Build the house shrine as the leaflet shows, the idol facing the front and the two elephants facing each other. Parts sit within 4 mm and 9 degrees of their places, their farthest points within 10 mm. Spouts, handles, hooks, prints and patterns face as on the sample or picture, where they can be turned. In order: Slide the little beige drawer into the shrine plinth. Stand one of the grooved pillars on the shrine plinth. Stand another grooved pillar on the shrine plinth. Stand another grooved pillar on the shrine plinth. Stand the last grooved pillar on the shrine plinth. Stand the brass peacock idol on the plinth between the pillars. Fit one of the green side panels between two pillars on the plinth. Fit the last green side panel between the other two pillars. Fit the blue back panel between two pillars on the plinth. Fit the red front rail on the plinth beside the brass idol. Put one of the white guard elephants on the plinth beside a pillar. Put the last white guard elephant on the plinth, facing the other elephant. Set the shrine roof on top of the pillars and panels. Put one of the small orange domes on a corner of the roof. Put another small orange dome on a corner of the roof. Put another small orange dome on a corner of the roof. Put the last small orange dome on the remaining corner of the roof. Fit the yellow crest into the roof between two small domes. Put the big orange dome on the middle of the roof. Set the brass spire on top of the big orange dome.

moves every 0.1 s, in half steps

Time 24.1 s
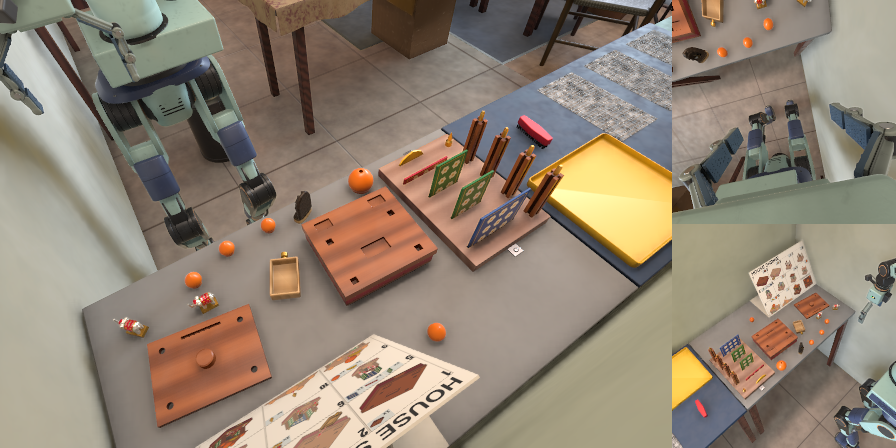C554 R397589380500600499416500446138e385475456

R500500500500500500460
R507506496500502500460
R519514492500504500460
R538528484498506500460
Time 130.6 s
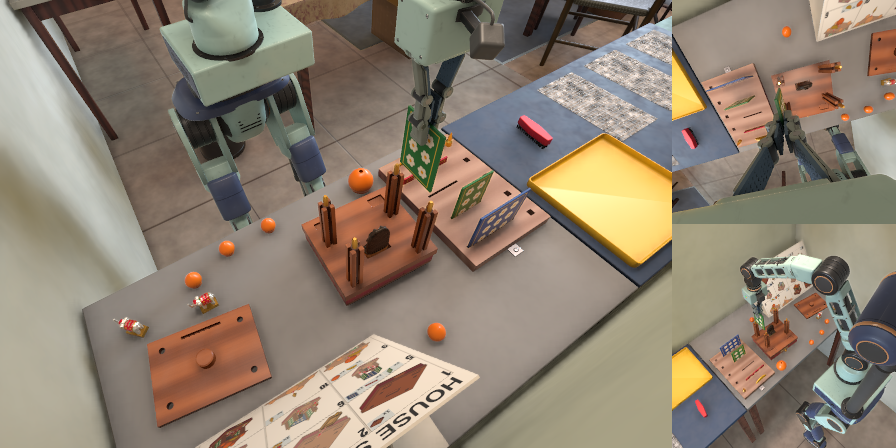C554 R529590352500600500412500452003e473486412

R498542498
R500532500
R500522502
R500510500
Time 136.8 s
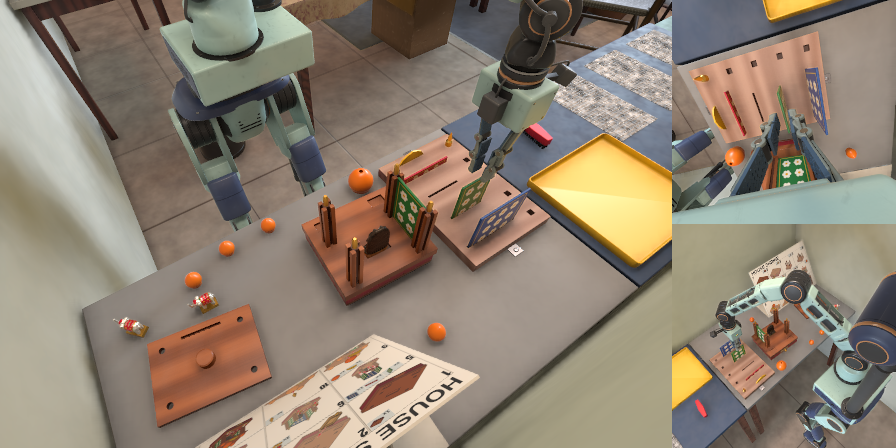C554 R564626369501600500554499416018e495509396

R500512500
R500524500
R500536500
R500542500
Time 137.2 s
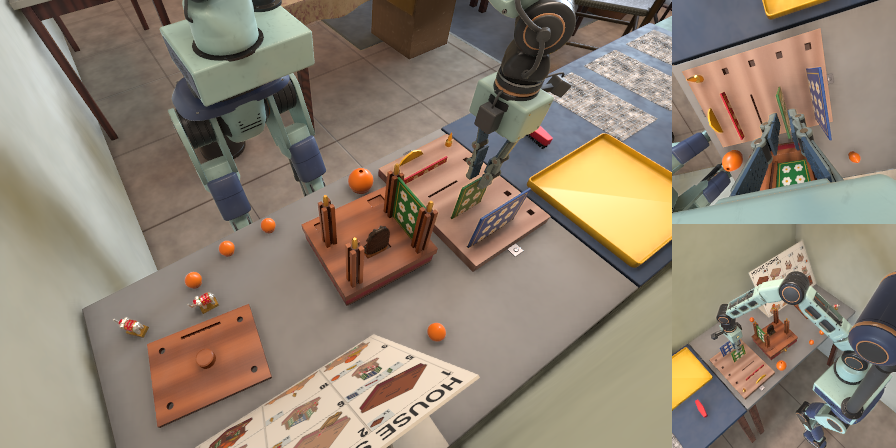C554 R564632369501600500554500416018e496511395

R500538500
R500528500
R500518500498500500500
R500512500
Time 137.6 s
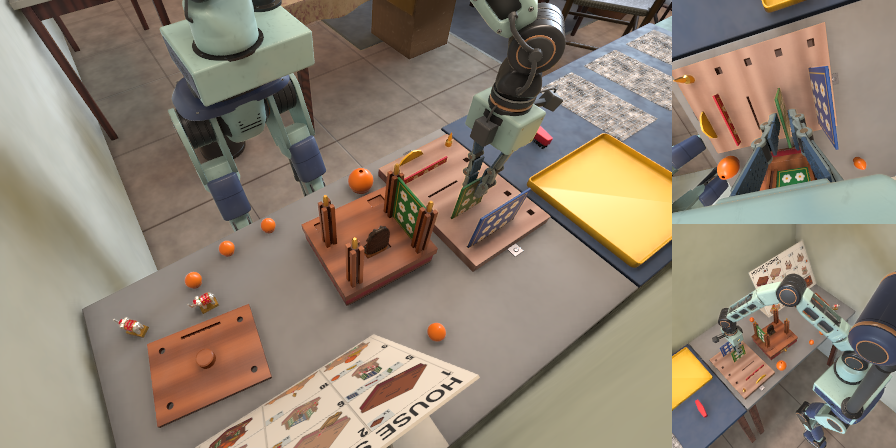C554 R564637369500600499554499416018e498514394

R500506500
hold
hold
R500500500500500500482
hold
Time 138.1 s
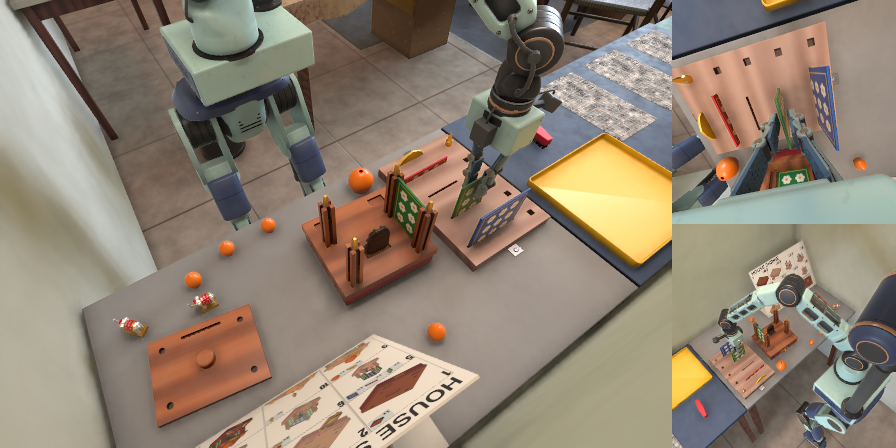C554 R564638369500600499554499416018e499514394

hold
hold
hold
hold
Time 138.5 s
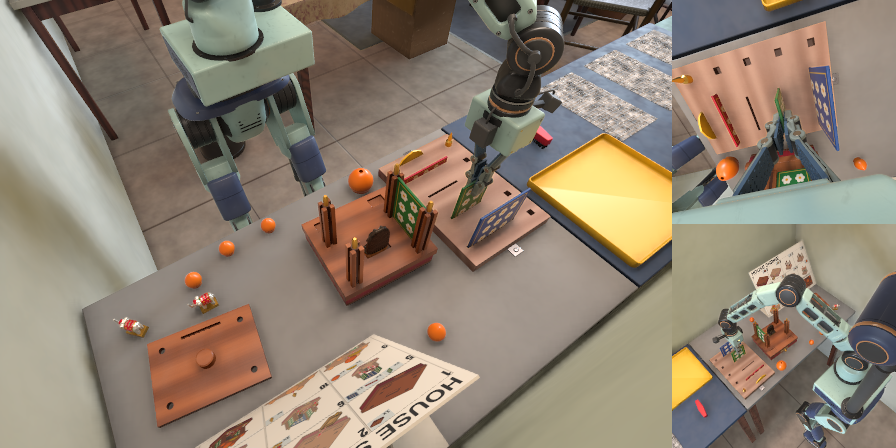C554 R564638369500600499554499416004e499514394

hold
hold
R500484500
R500468500
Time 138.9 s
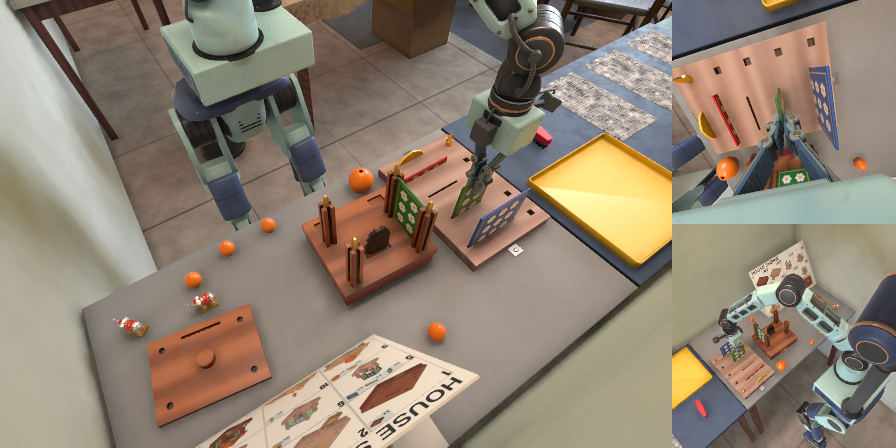C554 R564637369500600499554499416003e498514394

R500452500
R500440500
R500420500
R500404500
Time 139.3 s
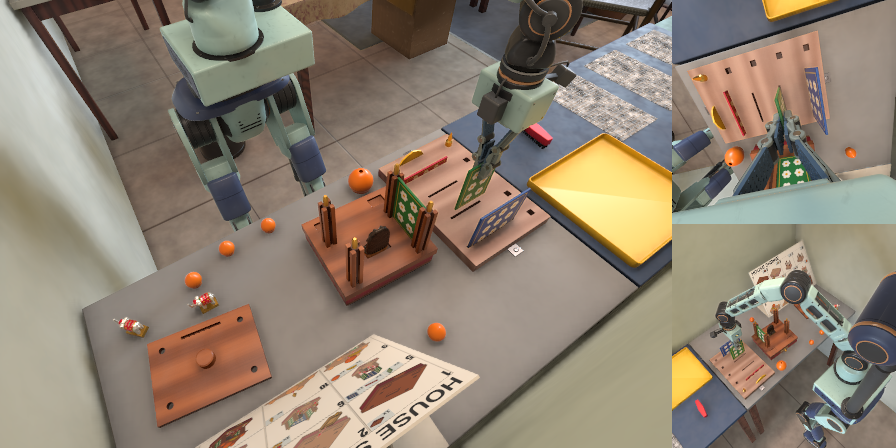C554 R564623369501600499554499416003e494507397

R498398500500502500500
R495396497502504500500
R480400490502514502500
R461412481500528502500
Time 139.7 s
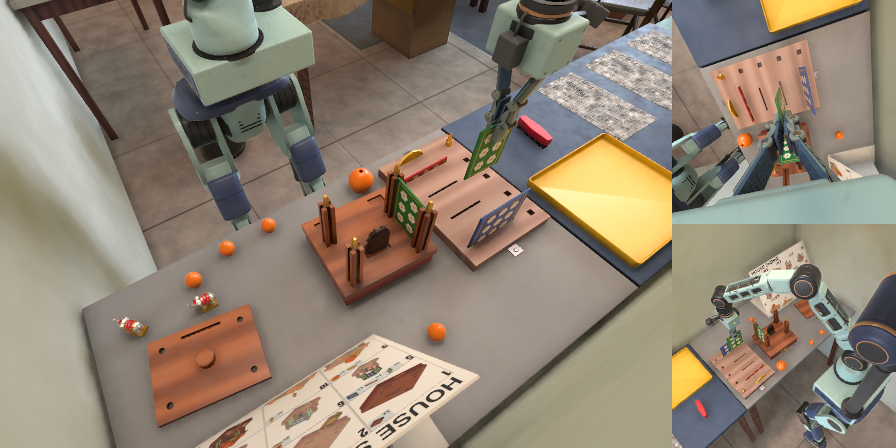C554 R562601368501600499550499413003e487499401

R441430469500544500500
R422448459500556500500
R411470453500562502500
R408482451500564502500
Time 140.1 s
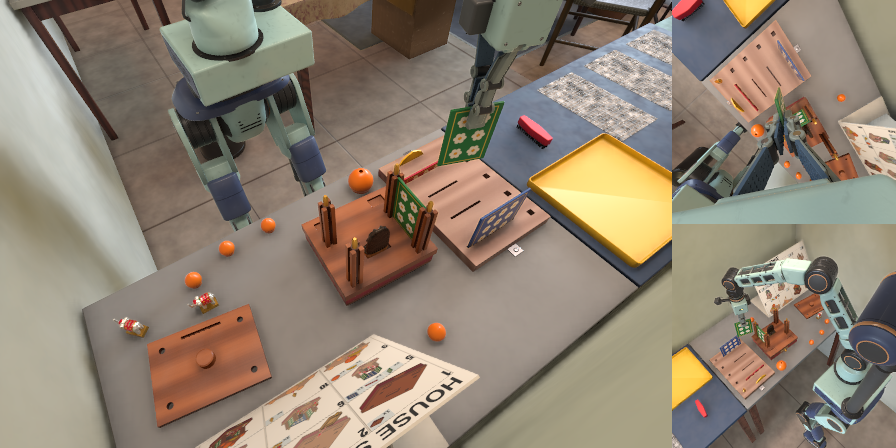C554 R549590361501600499519499402003e476490405

R404486452500566502500
R405486454500566502500
R406486452500568502500
R408486451500566502500
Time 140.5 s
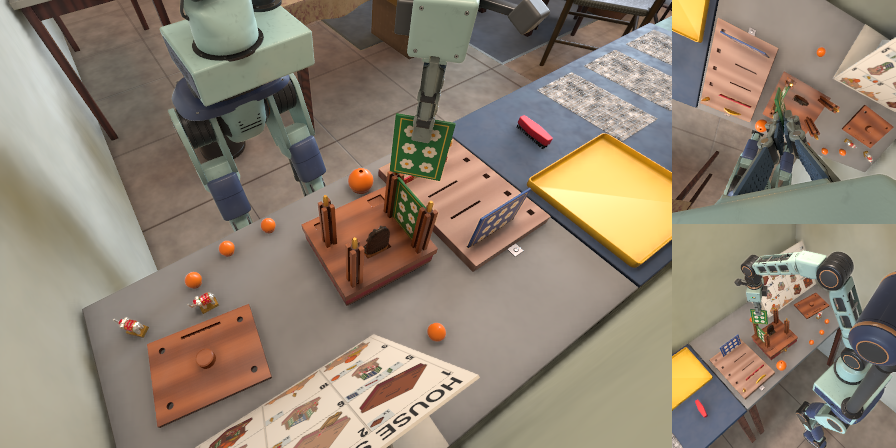C554 R526586350500600499463499407003e467485408

R408486451500566502500
R411486453500566500500
R415494456500562500500
R423504461500554502500
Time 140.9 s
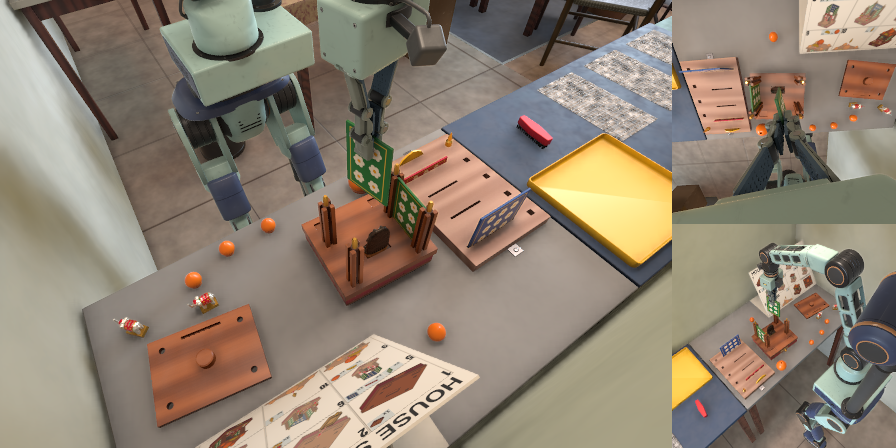C554 R506584340500600500424500435003e461483409

R445522470500538502500
R470538484500522500500
R488546492498510500500
R498544498
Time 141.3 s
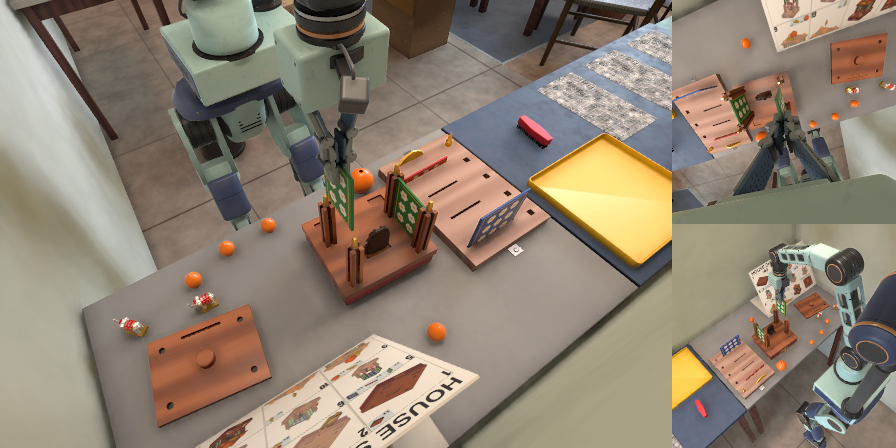C554 R498590336500600500412500452003e461484407

R500532500
R500520500500500500500
R500510500
hold
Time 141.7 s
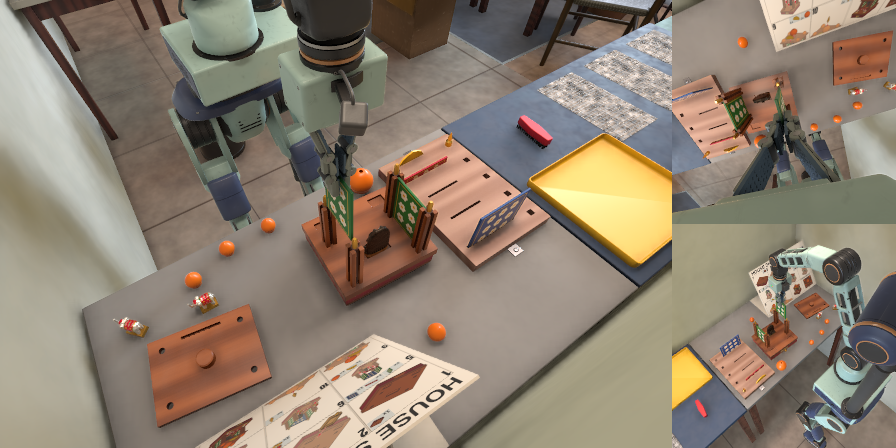C554 R498596336500600500412500452003e462485405

hold
hold
R500502500
R500506502
R500510502
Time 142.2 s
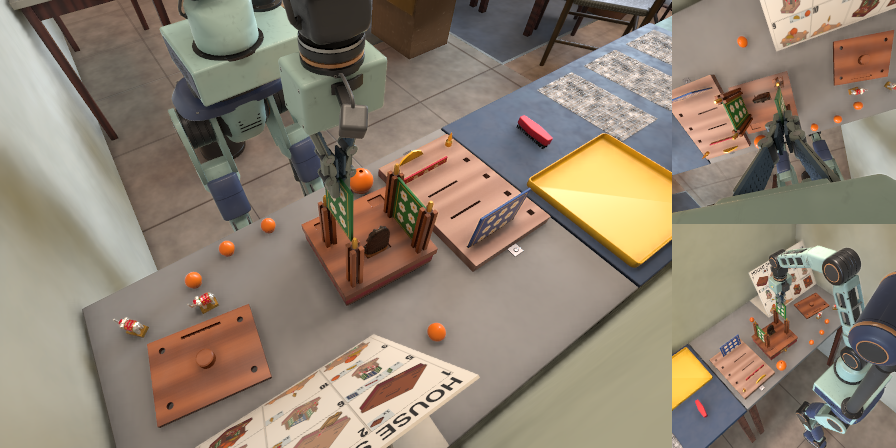C554 R498597336500600500412500452003e462485405

R502510500
R502508500
R500506500
hold
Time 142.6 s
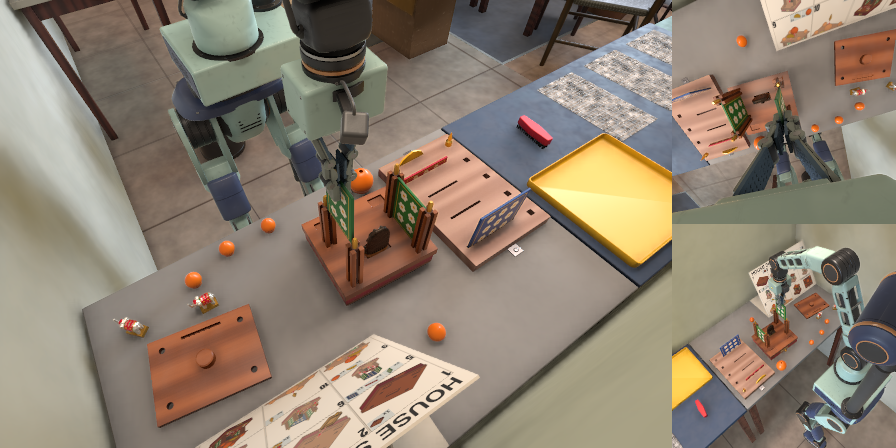C554 R498599336500600500412500452003e462486404

hold
hold
R500518500
R500538500
R500558498
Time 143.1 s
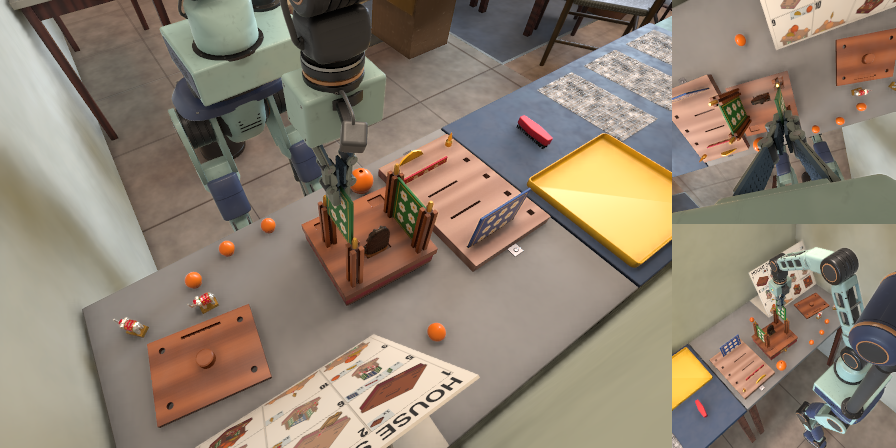C554 R498603336500600500412500452003e463487402

R500570500
R500576500
R500572500
R500562500
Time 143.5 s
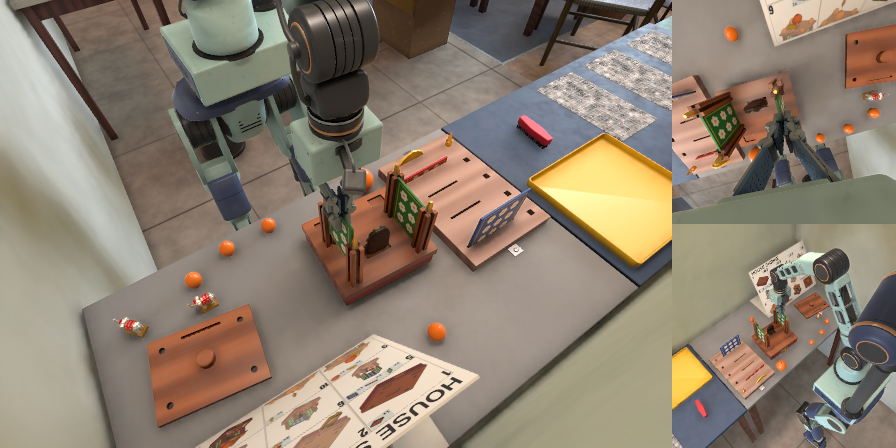C554 R498618336500600500412500452003e467492395

R500548500
R500532500
R500520500
hold
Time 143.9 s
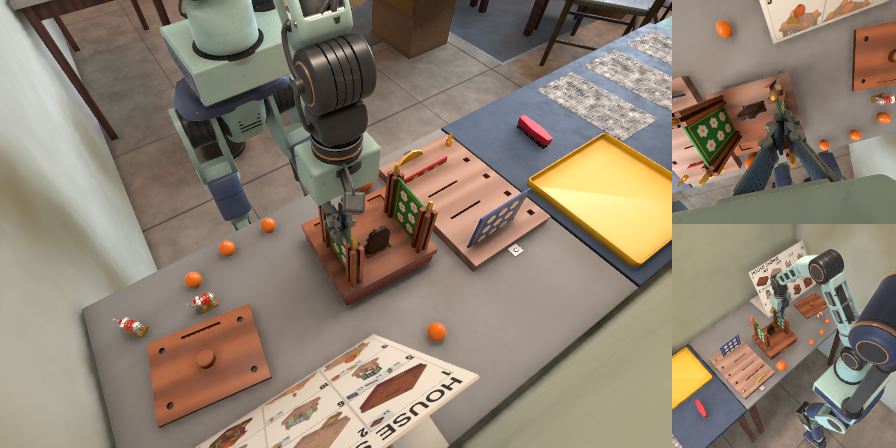C554 R498626336500600500412500452003e469495392

hold
hold
R500500500500500500510
R500500500500500500509
hold
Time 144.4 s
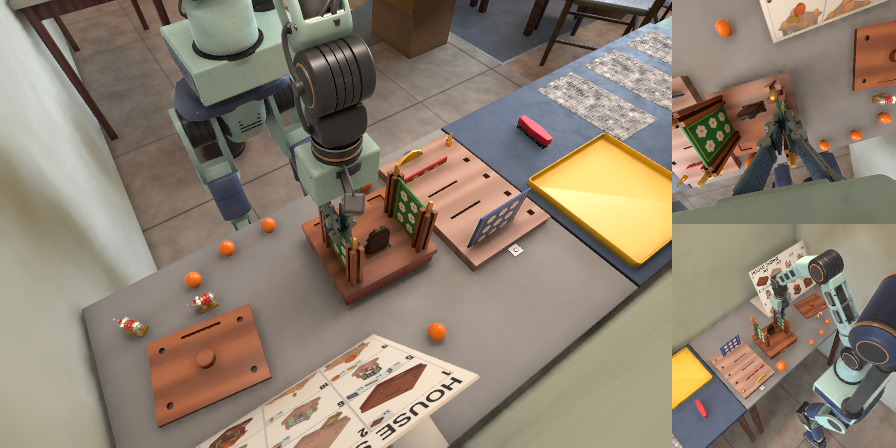C554 R498626336500600500412500452007e469495392

hold
hold
hold
R500484500
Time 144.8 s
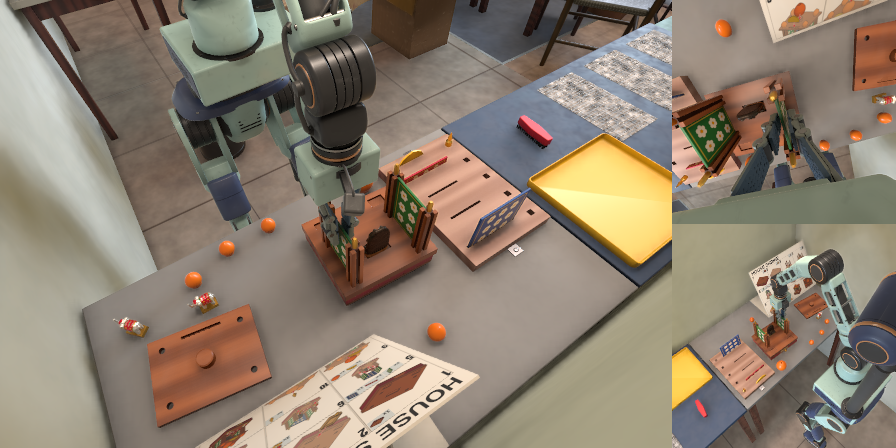C554 R498626336500600500412500452015e469495392

R500466500
R500454500
R500452500500500500503
R502456500
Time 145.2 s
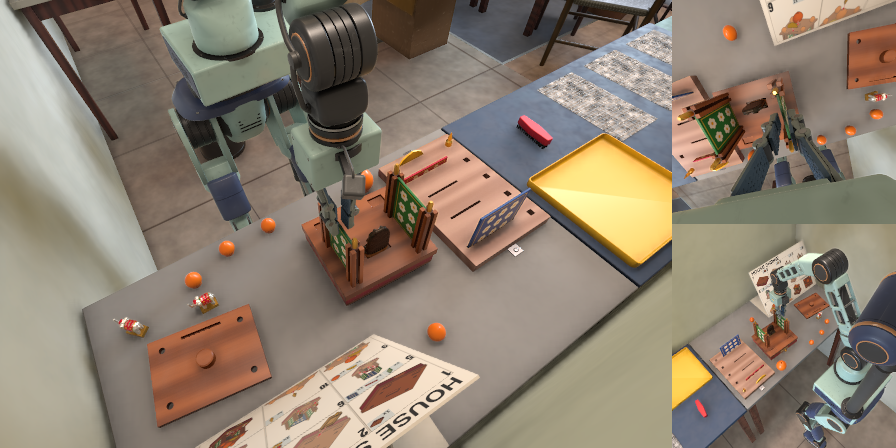C554 R498618336500600500412500452016e467491396

R504458501500498500500
R515452503500490500500
R530444508500480500500
R556454515500466502500
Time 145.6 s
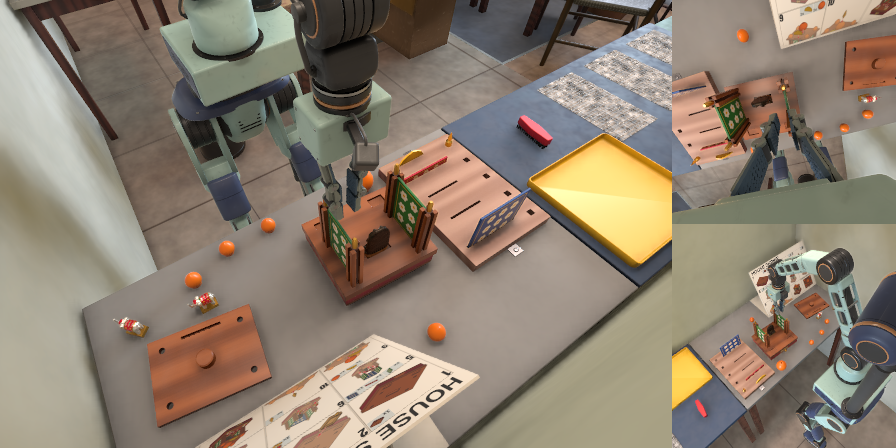C554 R501607337500600499416500446018e465488401

R579472518500452502500
R595496523502442500500
R599512525502438500500
R601518524500436498500
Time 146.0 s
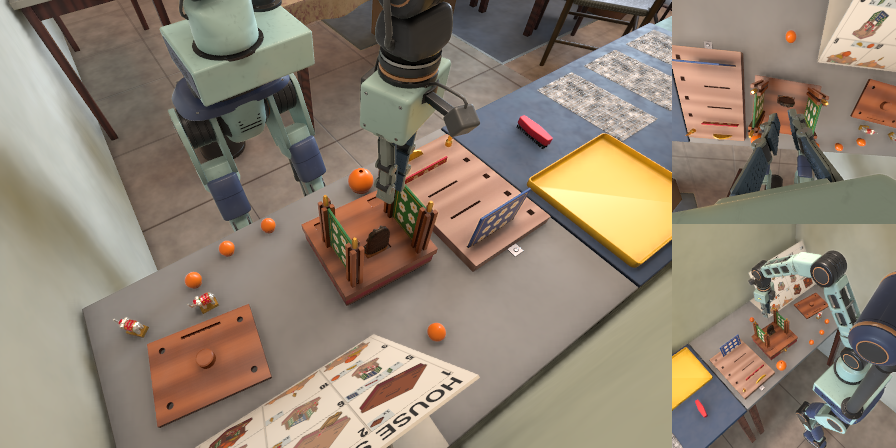C554 R520604341499600500445500417018e471491399

R603518526500436498500
R601516526500436498500
R603516526500436498500
R603518526500436498500
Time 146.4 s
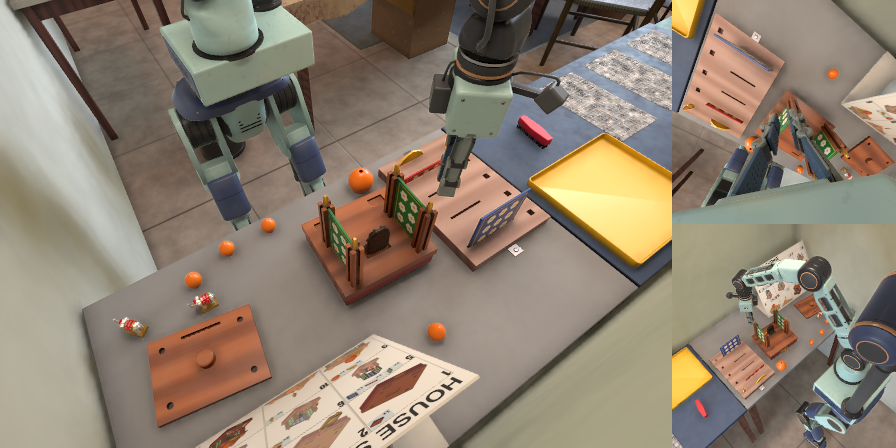C554 R543608346500600500490500401018e481499395

R604520528500436500500
R599520527500438500500
R597524525500438498500
R579540518500450498500
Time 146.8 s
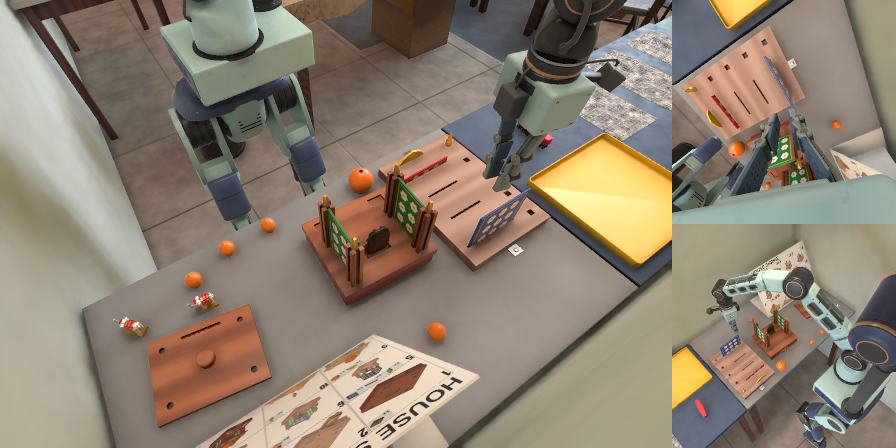C554 R565613352499600500537500407018e493511391

R560554514500462498500
R535554509500478498500
R513542503500492498500
R502528502500498498500
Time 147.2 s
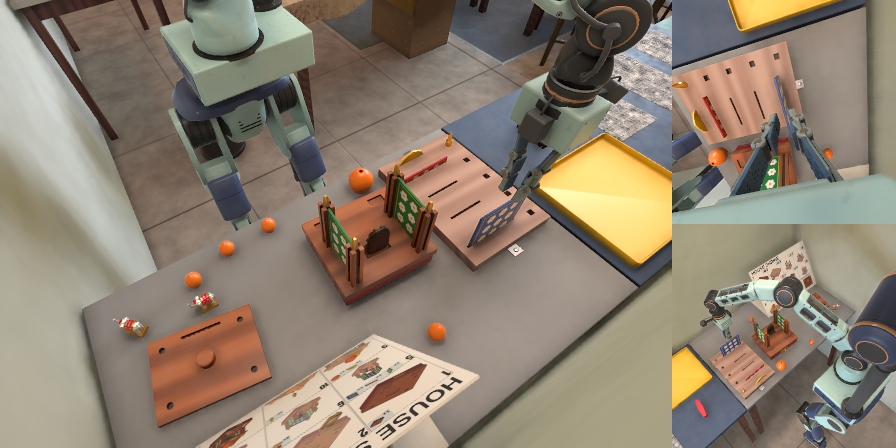C554 R573623354500600500554500416018e500521390

R502520500
hold
hold
hold
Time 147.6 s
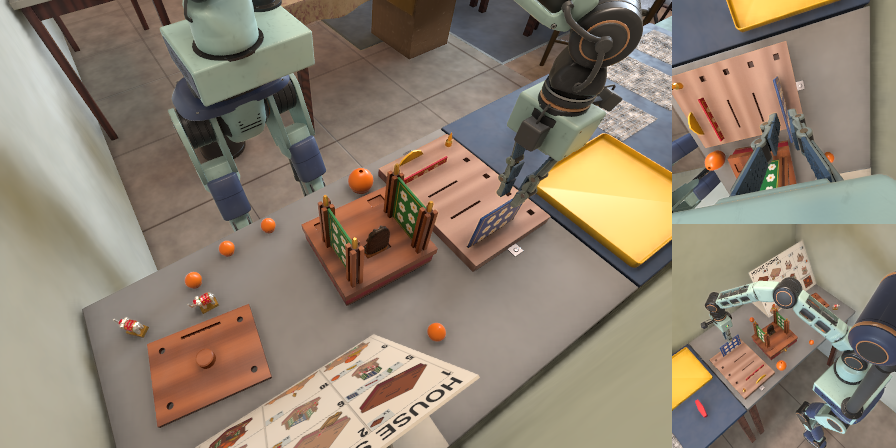C554 R574626354500600500554500416018e501522389

R500518500
R500536500500500498500
R500544500
R498540498
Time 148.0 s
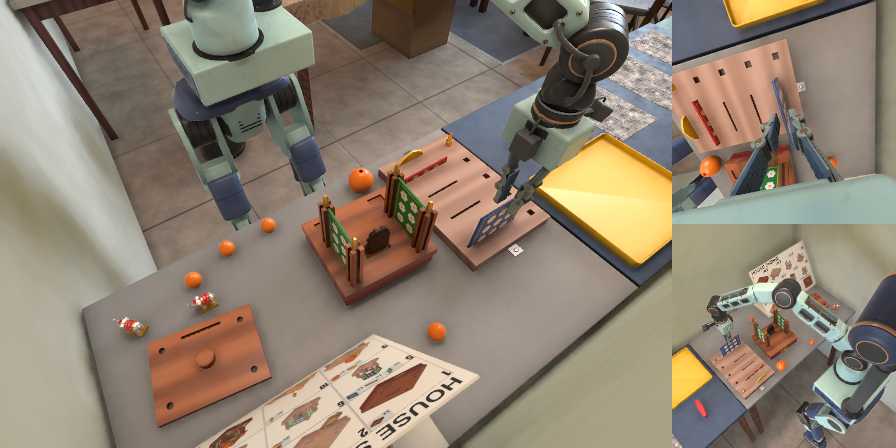C554 R574631354501600500554499416018e501524388

R500532500
R500520500
R500508500
R500502500
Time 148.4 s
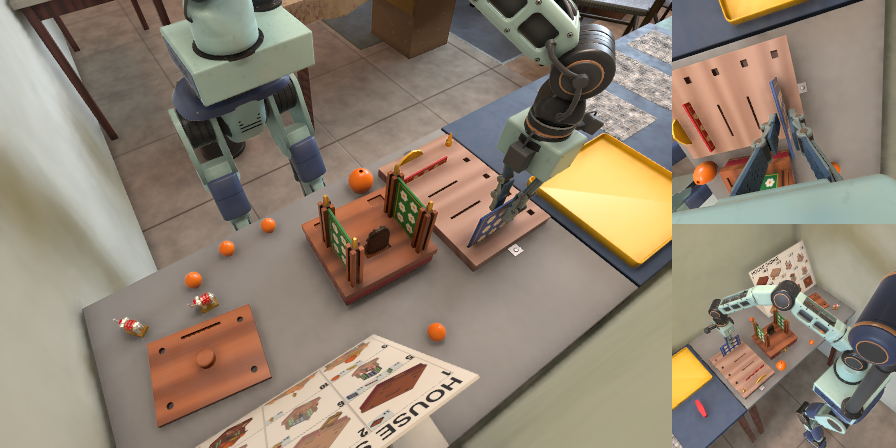C554 R573637354501600500554499416018e502526388

hold
R500500500500500500482
hold
hold
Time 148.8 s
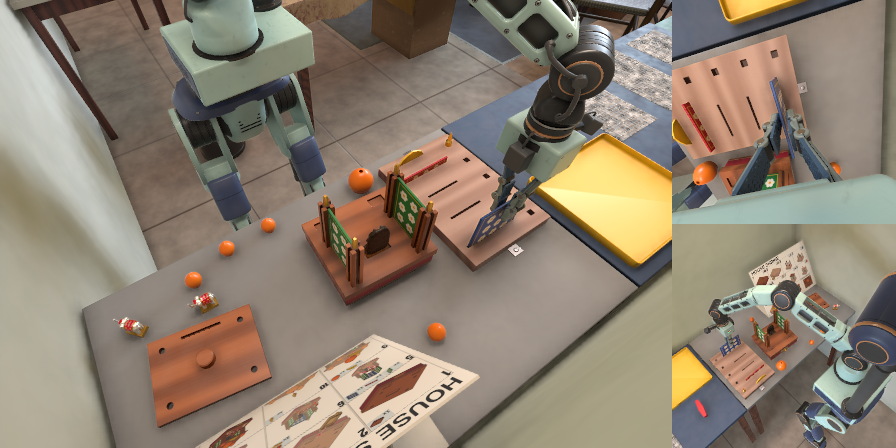C554 R573637354501600500554499416007e502527388

hold
hold
hold
hold
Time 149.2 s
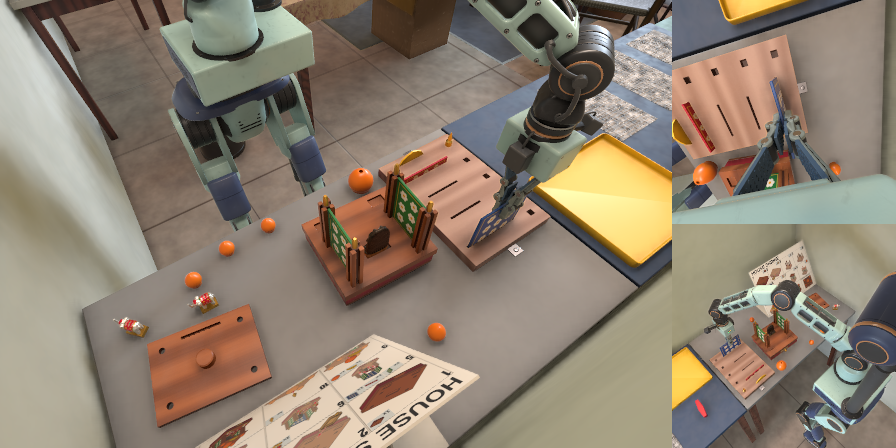C554 R573637354501600500554499416003e502527388

hold
R500484500
R500468500
R500450500
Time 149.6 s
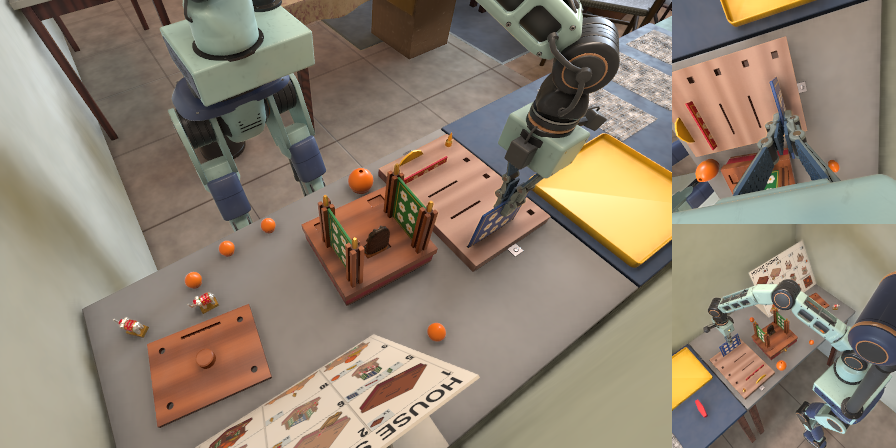C554 R573633354501600500554499416003e502525388

R500438500
R500416500
R500402500
R498394500
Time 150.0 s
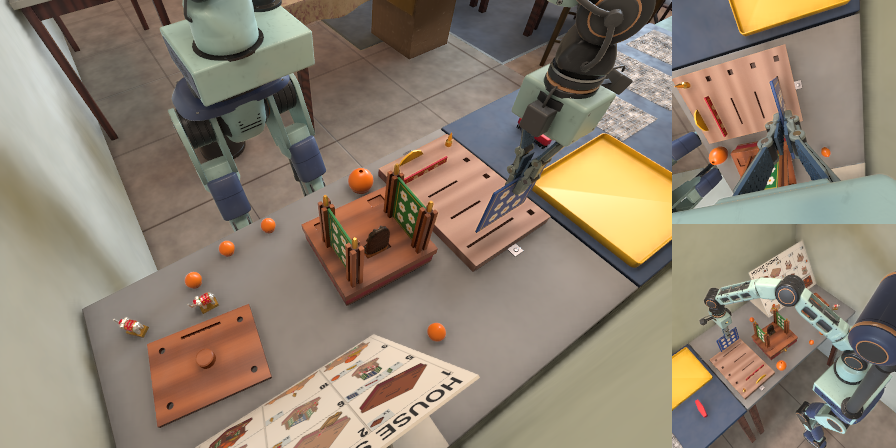C554 R573616354501600499554499416003e498517391

R493394497
R476400491500502500500
R456414483
R431438471500502502500
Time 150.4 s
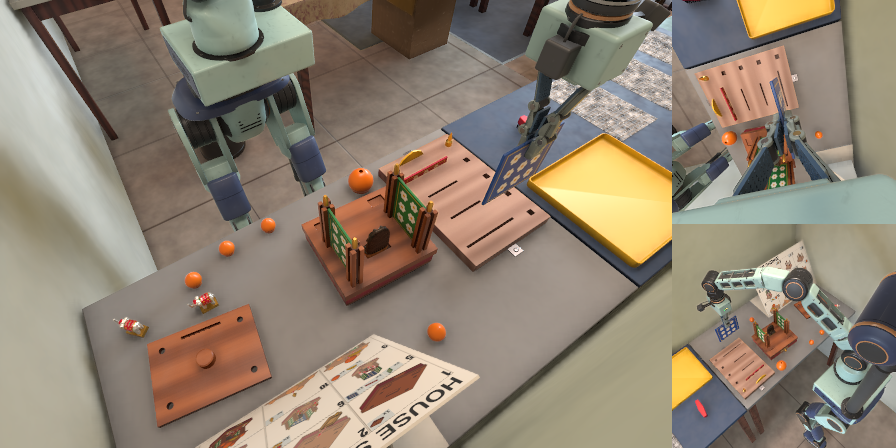C554 R568595352502600499553498415003e491507394

R413460465500504502500
R402478461
R400486461502504500500
R398490462
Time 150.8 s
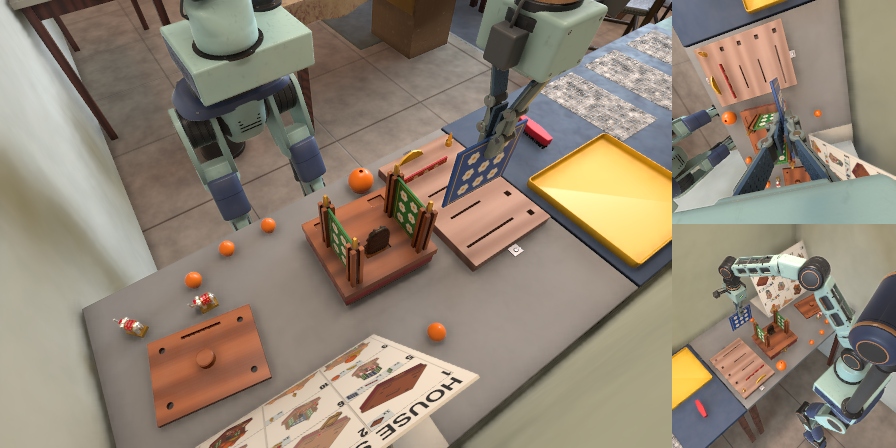C554 R548589344502600499551498414003e477497394

R398490462500504502500
R403490463500504502500
R409494464500504502500
R424502469
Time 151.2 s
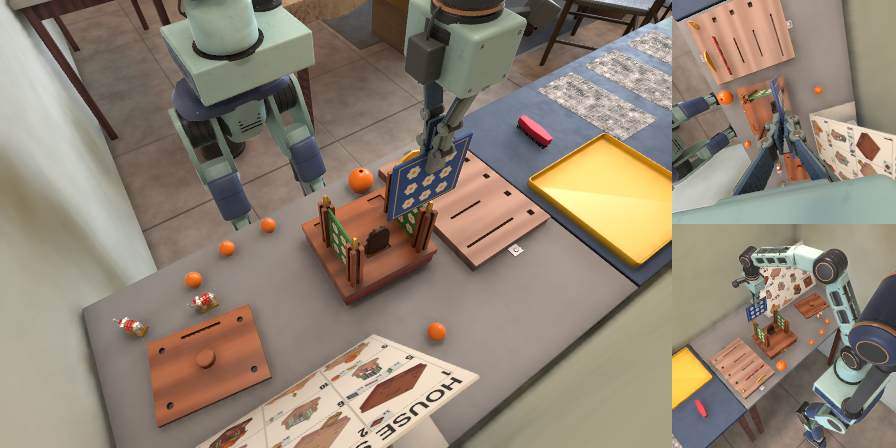C554 R527587337501600499549499413003e465491395

R444514477
R471528488500502502500
R489536494
R500532500
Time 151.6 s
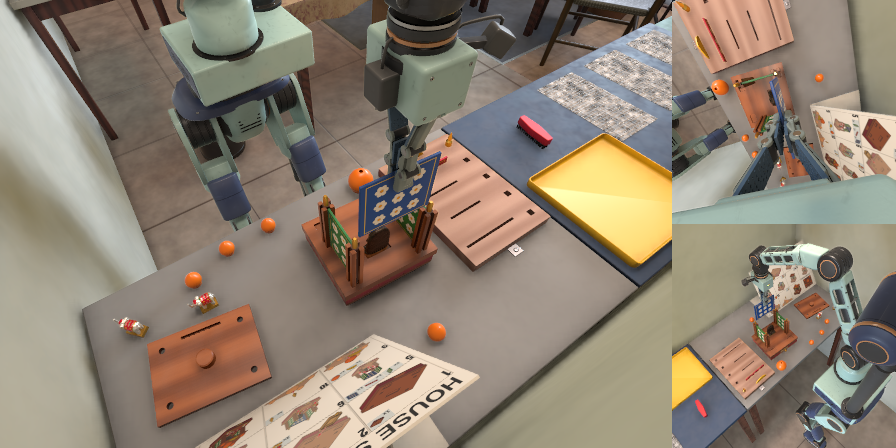C554 R519592333501600500547500412003e463491394

R500520502
R500508502
R500504500
hold
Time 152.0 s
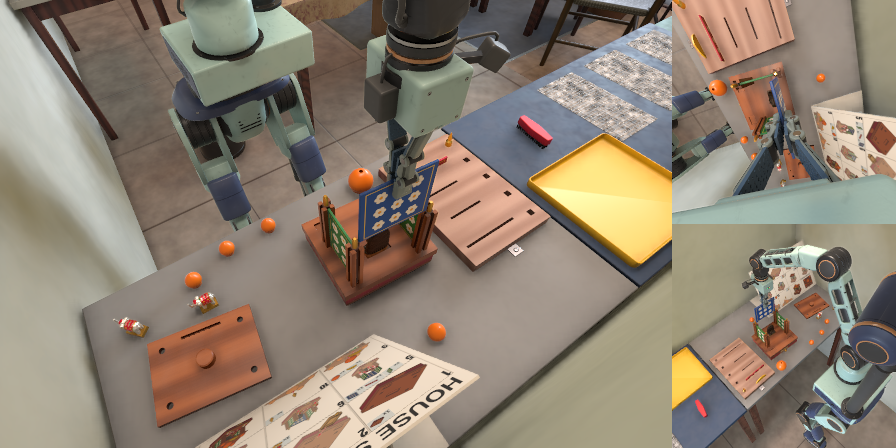C554 R519595333501600500547499412003e463492393

hold
hold
R500504500
R500508500500498500500
